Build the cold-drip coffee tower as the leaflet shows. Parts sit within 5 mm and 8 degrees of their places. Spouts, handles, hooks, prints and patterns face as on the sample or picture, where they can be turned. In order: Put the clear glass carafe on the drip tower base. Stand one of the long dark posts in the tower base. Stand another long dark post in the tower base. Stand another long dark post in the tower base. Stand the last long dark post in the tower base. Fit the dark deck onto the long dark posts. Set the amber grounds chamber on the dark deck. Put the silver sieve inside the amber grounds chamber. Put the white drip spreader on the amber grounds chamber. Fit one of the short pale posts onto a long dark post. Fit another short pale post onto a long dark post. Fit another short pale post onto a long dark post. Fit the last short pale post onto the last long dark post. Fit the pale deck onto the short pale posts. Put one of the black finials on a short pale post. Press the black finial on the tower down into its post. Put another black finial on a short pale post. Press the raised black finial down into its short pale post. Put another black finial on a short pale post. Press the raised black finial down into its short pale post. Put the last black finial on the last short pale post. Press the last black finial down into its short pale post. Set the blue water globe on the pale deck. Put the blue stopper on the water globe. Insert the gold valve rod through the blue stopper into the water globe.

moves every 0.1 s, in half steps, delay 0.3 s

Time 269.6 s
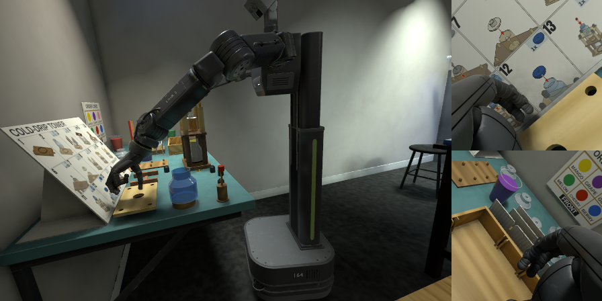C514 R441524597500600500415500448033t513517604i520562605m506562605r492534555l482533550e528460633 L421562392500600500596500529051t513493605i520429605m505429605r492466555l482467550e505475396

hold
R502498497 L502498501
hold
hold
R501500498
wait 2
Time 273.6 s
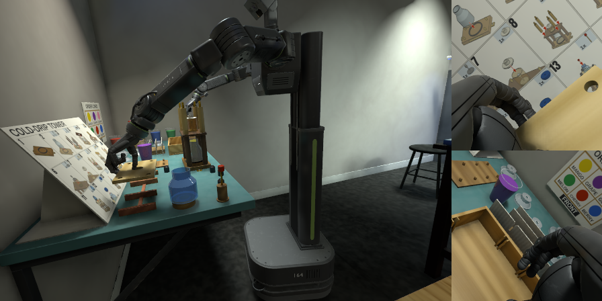C514 R441524597500600500415500448033t513517604i520562605m506562605r492534555l482533550e528459633 L417547400498600499595502530031t513484604i520440605m506440605r492467550l482467545e506469394

L490418617e463462532
L495416616
L502416617
L509414614501500498500r500499499l500499499
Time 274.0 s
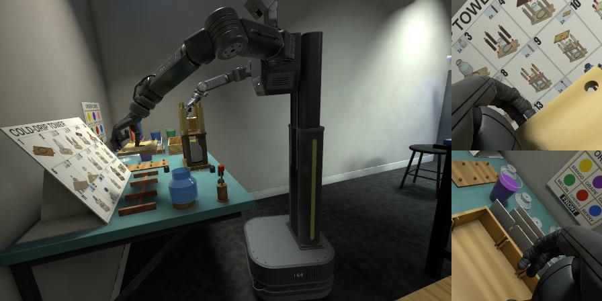C514 R440524597500600500415500448033t513517604i520562605m506562605r492534555l482533550e528460633 L415534418499600499596501529031t513484604i520440605m506440605r492466548l482466544e503462396

L518414613
L528414609e474458535
L538414609e480450533
L549414604
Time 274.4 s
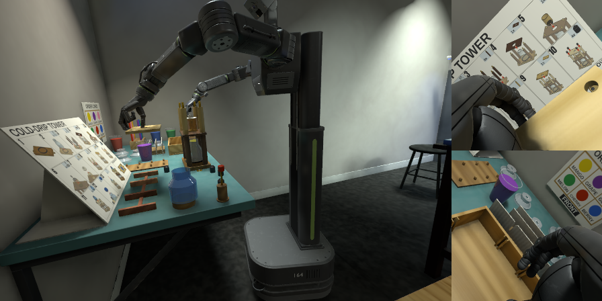C514 R441524597500600500415500448033t513517604i520562605m506562605r492534555l482533550e528459633 L415520437499600499596501529031t513484604i520440605m506440605r491465548l482465543e498456401

L557414600e486440535
L565416596e492418541
L570418593e500396550
L578418589e508382559
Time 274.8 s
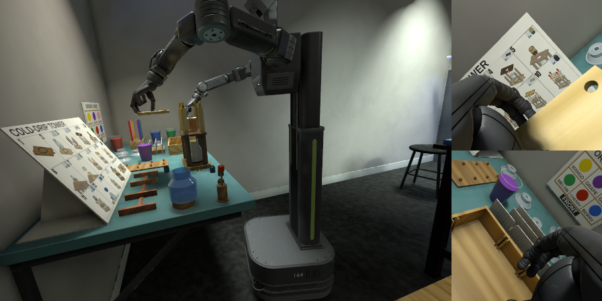C514 R441524597500600500415500448033t513517604i520562605m506562605r492534555l482533550e528460633 L420507455499600499596501529031t513484604i520440605m506440605r491465547l482465543e495449406

L581418586e516384562
L585426586e521388568
L587440588e524396575
L580478580501500496500e515420576
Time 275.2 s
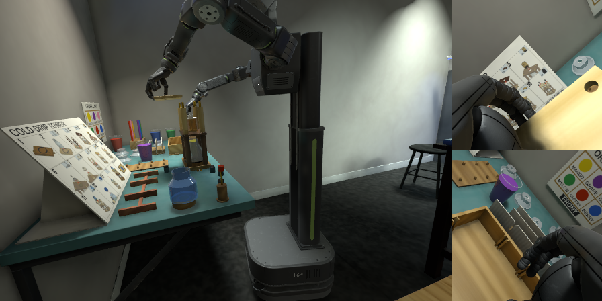C514 R441524597500600500415500448033t513517604i520562605m506562605r492534555l482533550e528460633 L431493470499600500596502529031t513484604i520440605m506440605r491465547l482465543e495435413

L563528562e497460568
L543560540e482494551
L524568518
L512552507
